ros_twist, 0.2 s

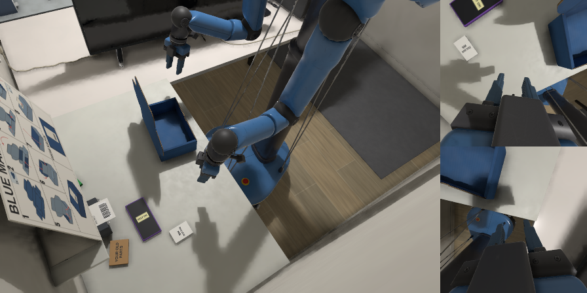R 382 -209 944, 19 11 -98, 51 -86 0, 42. L 461 286 944, 18 -11 -98, -52 -85 0, 41. Base. Camera 691 680 1877, -30 -43 -85, -90 42 11

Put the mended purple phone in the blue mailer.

right_twist: {linear: {x: 0.000, y: 0.000, z: 0.000}, angular: {x: 0.00, y: 0.00, z: 0.00}}
right_gripper: {position: 0.042}
left_twist: {linear: {x: 0.000, y: 0.000, z: 0.000}, angular: {x: 0.00, y: 0.00, z: 0.00}}
left_gripper: {position: 0.041}
cmd_vel: {linear: {x: 0.092, y: 0.079}, angular: {z: -0.22}}
